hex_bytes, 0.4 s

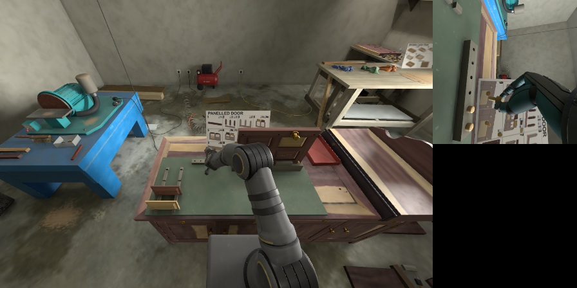R -16 686 600, 39 78 49, -62 -17 77, 4, tips 13 28 105, 13 51 106, 6 38 53. Base. Head 0 45. Camera 807, 0 71 71, 100 0 0

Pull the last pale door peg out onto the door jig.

92486596D8617DB5FBFFF800800800800800800800800800800800800800800
